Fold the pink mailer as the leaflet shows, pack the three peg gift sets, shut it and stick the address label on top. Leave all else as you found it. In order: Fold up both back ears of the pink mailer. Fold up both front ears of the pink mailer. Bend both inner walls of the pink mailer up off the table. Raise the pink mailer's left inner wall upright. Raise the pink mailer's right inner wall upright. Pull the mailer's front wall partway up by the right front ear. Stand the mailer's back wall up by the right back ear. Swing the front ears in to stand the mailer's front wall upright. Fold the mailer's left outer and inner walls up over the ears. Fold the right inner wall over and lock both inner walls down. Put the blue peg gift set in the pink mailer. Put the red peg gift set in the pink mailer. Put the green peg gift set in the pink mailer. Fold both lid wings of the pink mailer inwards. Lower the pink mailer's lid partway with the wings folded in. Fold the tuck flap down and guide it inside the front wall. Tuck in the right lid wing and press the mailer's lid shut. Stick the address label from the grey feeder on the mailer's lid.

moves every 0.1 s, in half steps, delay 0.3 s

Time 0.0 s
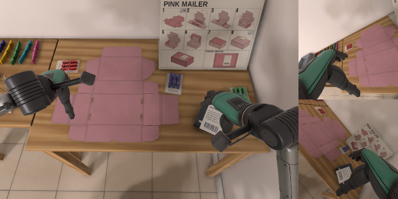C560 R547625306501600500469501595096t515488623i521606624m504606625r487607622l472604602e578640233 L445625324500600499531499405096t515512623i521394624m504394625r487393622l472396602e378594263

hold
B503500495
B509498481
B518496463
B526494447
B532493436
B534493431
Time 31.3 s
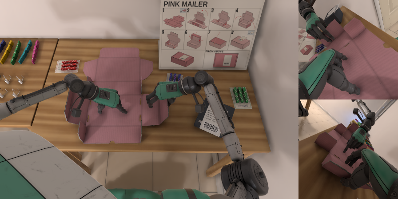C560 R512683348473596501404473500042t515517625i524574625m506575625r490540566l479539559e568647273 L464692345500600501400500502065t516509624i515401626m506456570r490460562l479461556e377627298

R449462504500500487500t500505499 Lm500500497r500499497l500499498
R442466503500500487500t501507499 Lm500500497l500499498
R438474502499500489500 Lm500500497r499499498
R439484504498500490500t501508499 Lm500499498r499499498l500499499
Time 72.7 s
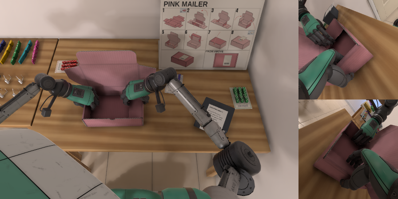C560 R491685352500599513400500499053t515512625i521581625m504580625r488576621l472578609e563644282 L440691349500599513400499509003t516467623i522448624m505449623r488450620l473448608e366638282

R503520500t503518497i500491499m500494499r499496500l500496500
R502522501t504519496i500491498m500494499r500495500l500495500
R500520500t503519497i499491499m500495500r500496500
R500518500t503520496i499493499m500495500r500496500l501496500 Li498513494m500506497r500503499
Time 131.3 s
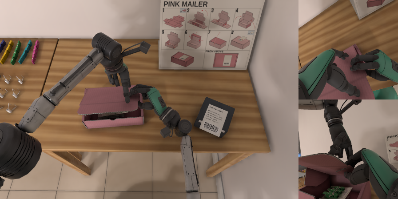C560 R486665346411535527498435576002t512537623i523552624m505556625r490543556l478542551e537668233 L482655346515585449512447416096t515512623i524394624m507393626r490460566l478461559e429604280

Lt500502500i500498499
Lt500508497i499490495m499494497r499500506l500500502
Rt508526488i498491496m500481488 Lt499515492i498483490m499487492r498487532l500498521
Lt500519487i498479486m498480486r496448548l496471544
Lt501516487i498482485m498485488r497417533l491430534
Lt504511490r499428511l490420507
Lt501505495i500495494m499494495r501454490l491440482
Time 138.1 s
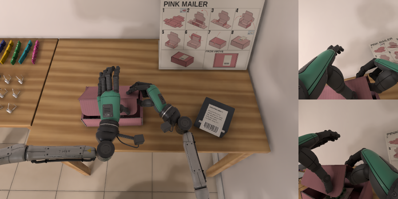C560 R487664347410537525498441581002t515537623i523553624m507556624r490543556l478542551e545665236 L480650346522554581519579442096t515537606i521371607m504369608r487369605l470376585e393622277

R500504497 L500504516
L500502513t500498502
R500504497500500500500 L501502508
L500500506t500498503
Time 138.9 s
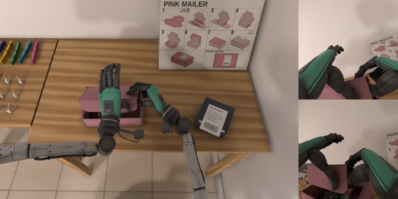C560 R486664347410536526498439579002t515537623i523553624m507556624r490543556l478542551e544665235 L480651349522554581519579442096t515537606i521371607m504369608r487369605l470376585e394623277

R501506496500500500500 L500496503
R501510493504500501500 L499492504
R501514490508500499500
R501518490510500501500 Lt499498501
R501520490511500499500 L500502500
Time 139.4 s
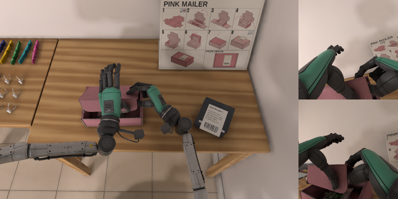C560 R487664347410535526498438578002t515538623i523553625m507556624r490543556l478542551e543666235 L480651349522554581519579442096t515537606i521371607m504369608r487369605l470376585e394622277

R502524488513500500500 L498510499
R502526488513500500500t509526488 L500516497e504504501
R501526490511500499500 L500518497
R501526493511500499500 L500516500
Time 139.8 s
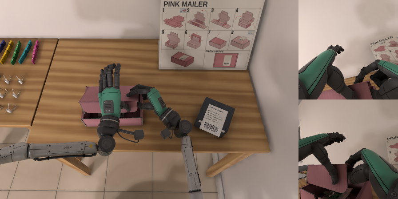C560 R486666345410533529498431572002t515538623i523554625m508557624r490543556l478542551e539667233 L480652348522554581519579442096t515537606i521371607m504369608r487369605l470376585e394623276

R501526493510500501500e493502496 L499514502
R501524496508500499500e500500497 L499512502
R501522496506500500500e504500498 L499508502
R501520498e503500497 L499504504
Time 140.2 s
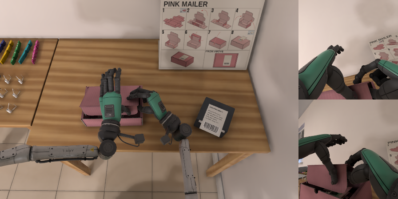C560 R486669344410530532498425566002t515538623i524554625m508557624r490543556l478542551e536669233 L480655347522554581519579442096t515537606i521371607m504369608r487369605l470376585e395624276

R501516498
R501512498498500499500
hold
hold
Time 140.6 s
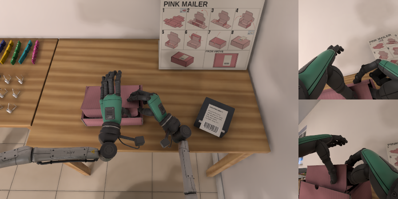C560 R486671344410528533499422563002t515539623i524554625m508558624r490543556l478542551e536669233 L480657346522554581519580442096t515537606i521371607m504369608r487369605l470376585e395625276

Rt508525488i498490496m497479488 L498498496
L497498485503500500500
L495496472501506498500
L493496465500512500500
L494498476500510500500t500501500e476488498
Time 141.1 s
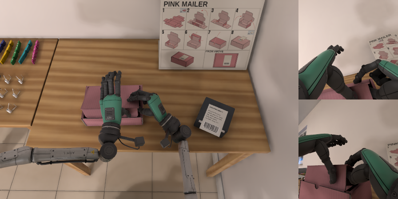C560 R486671343410528533498422562002t514538623i524553625m507557624r490543556l478542551e536669233 L480657345522553582519580443096t515536606i521371607m504369608r487369605l470376585e394625276

Lt501501499
hold
hold
hold
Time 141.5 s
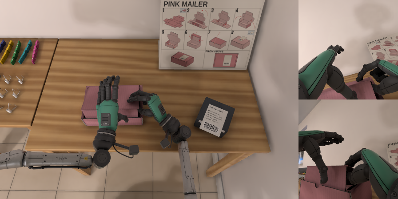C560 R486671343410528533498422562002t514538623i524553625m507557624r490543556l478542551e536669233 L479656340527553581516580442096t514535607i521371607m504369608r487369605l470376585e390625275

L500500500
L500502497497500500500t500495506i500505505m500506505r500506505l502505506
L498504493493500499500t500489509i500511509m500512509r500511509l502510511
L495508490491500498500t500489509i500512510m500512510r500512510l502511511
L495508490491500498500t500491507i500513510m500512509r500512509l501511510
L495508493490500497500t500494504i500513508m500512508r500512508l500511508
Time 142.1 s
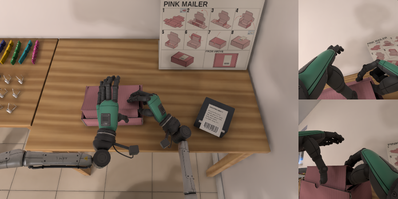C560 R486671343410528533498422562002t514538623i524553625m507557624r490543556l478542551e536669233 L479656340527553580516580442096t515535607i521371608m504370609r487370605l470377586e390624275

L495508496490500497500t500496503i500514508m500513507r500513507l500510507
L494510500490500497500t500496502i500516505m500513504r500513504l500509506
L496510499490500497500t500495503i500512503m500512502r500512502l501508505
L496510499490500497500t500492504i500508501m500511500r500511500l501507504
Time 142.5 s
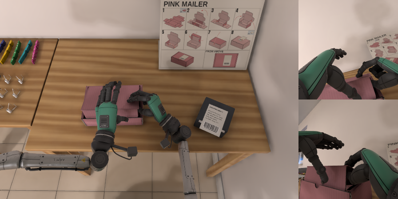C560 R486671343410528533498422562002t514538623i524553625m507557624r490543556l478542551e536669233 L478658338528558576517575436096t515523617i521386620m504386621r487385617l472391599e388624274

L495510496488500498500t500490504i500509500m500512500r500512500l501508504
L494510498490500499500t500488504i500510500m500511500r500511500l500504502
L494510498491500498500t500488502i500505500m500505500r500506500l500504501
L496512499490500497500t500490501i500504500m500504500r500504500l500504501
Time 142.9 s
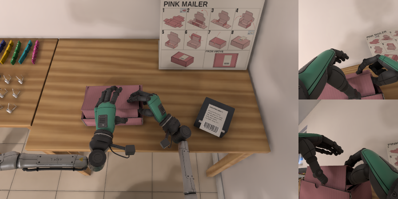C560 R486671343410528533498422562002t514538623i524553625m507557624r490543556l478542551e536669233 L477660337529563572519570431096t515517621i521403625m504401625r487401622l472402606e387625274

L496514499490500497500t500489500l500503501
L496512502488500498500t500497501i500503500
L495512503488500498500t500488501i500508500m500505500e494492500
L497512503491500498500t500497500i499500500m500501500
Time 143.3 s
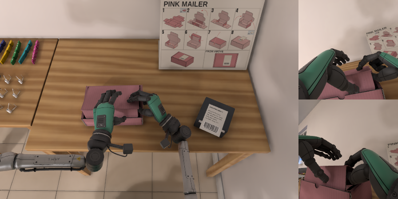C560 R486671343410528533498422562002t514538623i524553625m507557624r490543556l478542551e536669233 L476663337530567568520565427077t515503625i521411625m504411625r487411621l473409608e385625273

L498516499t500500499i500498500
L500520497t500502499m500498500
Rt510526487 L500520497t500500499
L500516500
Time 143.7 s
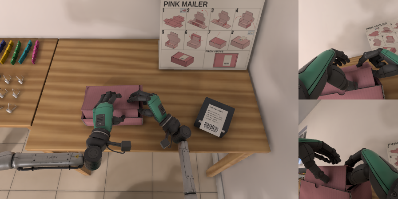C560 R486671343410528533498422562002t514538623i524553625m507557624r490543556l478542551e536669233 L475665337532571563521559422062t515493626i521417625m504415625r487412621l473410609e384624273

hold
hold
Lt499500500
hold
